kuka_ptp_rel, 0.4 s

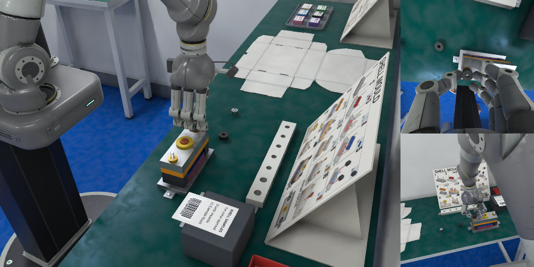R joints -74 22 -61 119 2 61 67, 474 135 118, 1 -8 -100, 16 -98 8, 22, tips 0 -23 175, 30 16 177, 0 22 178, -30 16 177. Torso joints 668. Camera 870 -525 670, -40 68 -61, 88 47 -5

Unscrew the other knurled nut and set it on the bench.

PTP_REL {A1 8.68, A2 -7.16, A3 11.30, A4 3.09, A5 -5.34, A6 -6.88, A7 -38.90}
GRIP(7.4)
